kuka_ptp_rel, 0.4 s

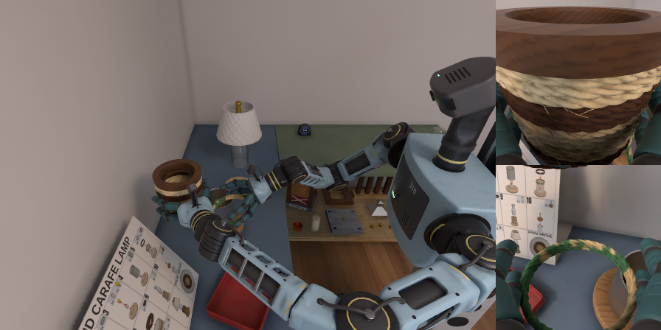R joints 37 14 -39 111 9 -68 118, 599 -7 954, 84 35 -42, 38 -92 0, 112, tips 18 -68 130, 19 68 130, -19 70 130, -19 -71 129. L joints 88 39 -88 73 -35 20 -148, 710 75 1045, 62 -76 -18, -77 -63 0, 112, tips 18 67 130, 19 -69 129, -19 -66 130, -19 66 130. Torso joints 600. Base. Camera 447 636 1559, 12 -81 -57, -99 -14 -1

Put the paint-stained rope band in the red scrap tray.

R: PTP_REL {A1 2.82, A2 -12.09, A3 -8.17, A4 -9.87, A5 -4.12, A6 -6.71, A7 4.04}
R: SET_middle({middle_x 0.0, middle_y -1.3, middle_z 0.3})
R: SET_ring({ring_x 0.0, ring_y 2.2, ring_z 0.1})
L: PTP_REL {A1 -0.10, A2 0.00, A3 0.05, A4 0.00, A5 0.01, A6 -0.03, A7 -0.09}
L: GRIP(104.9)
